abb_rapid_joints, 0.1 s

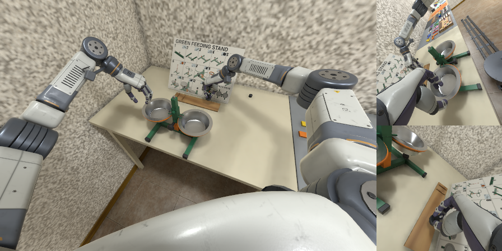R joints 84 49 -96 67 117 -50 -45, 660 -301 926, -2 1 -100, 63 78 0, 6, tips 14 35 124, 24 55 125, 6 56 124, -10 42 57, -22 41 52. L joints 75 19 -58 62 100 -93 -65, 604 55 1026, -2 -1 -100, 29 96 -1, 35, tips 15 -22 125, 24 -72 125, 7 -72 125, -10 -40 66, -21 -39 60. Torso joints 710. Base. Head -16 52. Camera 121 -21 1414, 59 -17 -79, -28 -96 0
T_ROB_R: MoveAbsJ [84.0,49.4,-95.9,66.9,116.9,-50.5,-44.6], vmax, fine, tool0;
T_ROB_R: g_MoveTo 5.9;
T_ROB_R: Set_thumb [14.3,34.7,123.7];
T_ROB_R: Set_index [24.5,55.3,125.4];
T_ROB_R: Set_middle [5.7,56.0,124.1];
T_ROB_R: Set_ring [-10.4,42.1,56.9];
T_ROB_R: Set_little [-21.8,41.5,51.7];
T_ROB_L: MoveAbsJ [75.3,18.6,-57.8,61.9,99.8,-92.6,-65.3], vmax, fine, tool0;
T_ROB_L: g_MoveTo 34.6;
T_ROB_L: Set_thumb [15.3,-22.4,124.7];
T_ROB_L: Set_index [23.6,-72.0,125.5];
T_ROB_L: Set_middle [6.6,-72.0,125.4];
T_ROB_L: Set_ring [-10.1,-40.2,65.8];
T_ROB_L: Set_little [-21.2,-38.9,59.6];
Set_torso [709.9];
Set_base [0.0,0.0,0.0];
Set_head [-16.3,52.3];

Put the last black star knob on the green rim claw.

T_ROB_R: MoveAbsJ [85.2,48.5,-96.3,65.6,117.8,-52.6,-38.6], vmax, fine, tool0;
T_ROB_R: g_MoveTo 0.0;
T_ROB_R: Set_thumb [16.1,41.5,121.7];
T_ROB_R: Set_index [23.3,50.8,123.8];
T_ROB_R: Set_middle [5.6,54.9,123.7];
T_ROB_R: Set_ring [-10.6,42.4,56.7];
T_ROB_R: Set_little [-21.4,41.5,51.6];
T_ROB_L: MoveAbsJ [74.6,19.2,-55.5,60.3,102.5,-92.5,-63.0], vmax, fine, tool0;
T_ROB_L: g_MoveTo 47.9;
T_ROB_L: Set_thumb [15.3,-15.5,124.6];
T_ROB_L: Set_index [23.5,-78.6,125.4];
T_ROB_L: Set_middle [6.6,-78.7,125.3];
T_ROB_L: Set_ring [-10.1,-39.9,65.6];
T_ROB_L: Set_little [-20.9,-38.9,59.7];
Set_base [0.0,0.1,0.0];
